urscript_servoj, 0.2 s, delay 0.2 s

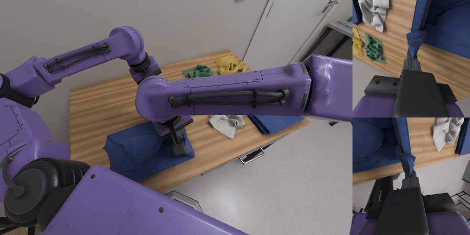R joints 128 -6 79 102 -34 -101 84, 327 93 1071, 23 -20 -95, 70 -64 31, 5. L joints 103 74 88 118 -53 -96 -58, 479 259 1071, 23 -21 -95, -70 64 -31, 5. Torso joints 781. Base. Head 22 56. Camera 116 27 1485, 52 21 -83, 37 -93 0
servoj([2.2388, -0.1095, 1.3721, 1.7792, -0.5981, -1.7583, 1.4601]) # right
rq_move(243) # right
servoj([1.8015, 1.2838, 1.5372, 2.0621, -0.9336, -1.6717, -1.0158]) # left
rq_move(243) # left
set_torso([0.781])
set_base([0.000, 0.000, 0.0000])
set_head([0.3827, 0.9788])

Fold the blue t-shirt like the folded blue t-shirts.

servoj([2.2656, -0.0460, 1.3383, 1.8356, -0.5801, -1.7435, 1.4954]) # right
rq_move(247) # right
servoj([1.7788, 1.1528, 1.5521, 1.9930, -0.9367, -1.6494, -1.0301]) # left
rq_move(249) # left
set_base([0.000, 0.000, 0.0619])
